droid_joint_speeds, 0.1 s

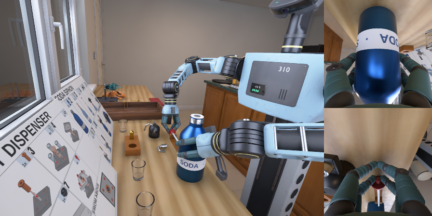R joints 101 87 -125 124 -92 59 46, 363 -296 885, 5 25 -97, -98 21 0, 0, tips 19 -7 131, 19 5 131, -19 12 131, -19 -11 132. L joints 84 46 -104 103 -44 37 19, 440 -2 970, -7 -82 -57, 100 -8 1, 86, tips 18 50 132, 19 -52 132, -19 -53 132, -19 52 132. Torso joints 727. Base. Camera 758 378 1253, -43 -85 -31, -90 43 7

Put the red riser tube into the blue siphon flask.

[0.19, 0.10, 0.23, 0.15, 0.23, 0.42, -0.22, 1.00, 0.000, 0.000, 0.000, 0.000, 0.000, 0.000, 0.000, 0.000, 0.000, 0.000, 0.000, 0.000, 0.00, 0.00, 0.00, 0.00, 0.00, 0.00, 0.00, 0.37, 0.000, 0.000, 0.000, 0.000, 0.000, 0.000, 0.000, 0.000, 0.000, 0.000, 0.000, 0.000, 0.000, 0.000, 0.000, 0.00]
